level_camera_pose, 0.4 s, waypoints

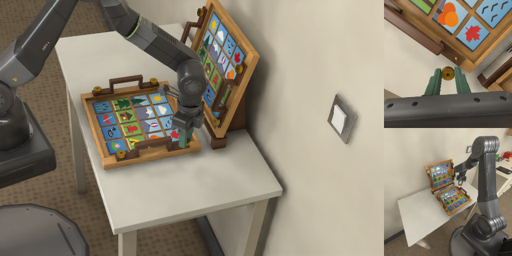R 71 1123 1183, 0 100 0, 47 0 88, 25. Base. Camera 2019, 5 67 74, 100 -8 0
R518781546500600500547500588025 B500500500

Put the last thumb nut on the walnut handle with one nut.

R517783552500600500513500599014
